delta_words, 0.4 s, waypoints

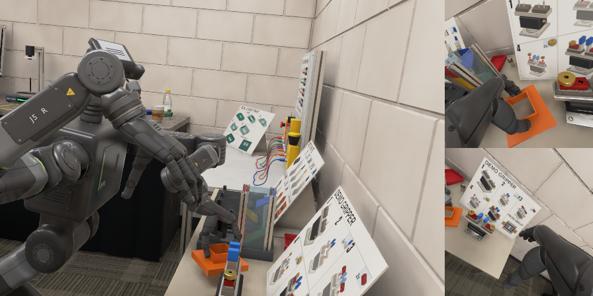R -83 228 652, 0 100 0, 99 0 -10, 96, tips 15 -12 123, 21 106 124, 4 106 125, -13 107 122, -28 104 102. L 43 459 941, 11 96 -25, -91 0 -42, 53, tips 15 -9 124, 23 -77 125, 6 -77 125, -10 -41 57, -21 -41 52. Base. Camera 524, 2 20 98, 100 -10 0

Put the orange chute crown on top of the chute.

R right 0 L up 87 away 1 close 15t501486499i500507499m500507499r500498499l500499499 B500500500
